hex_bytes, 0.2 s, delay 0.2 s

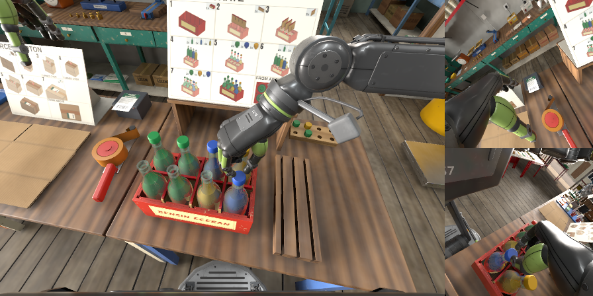R 35 325 199, 2 100 -6, -97 0 -25, 5, tips 15 32 124, 15 61 125, 6 43 74, -10 40 66, -21 39 59. L -386 184 424, 0 100 0, 1 0 -100, 96, tips 15 12 123, 21 -106 124, 4 -106 125, -13 -107 122, -28 -104 102. Base. Head 0 52. Camera 600, 0 79 62, 100 0 0

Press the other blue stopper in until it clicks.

7F980180E7FB7C67FEFFF7FF8258008087D2801800800800800800800800800800800800800800800800000800800800800800800800800800800800800800800800800800800800800
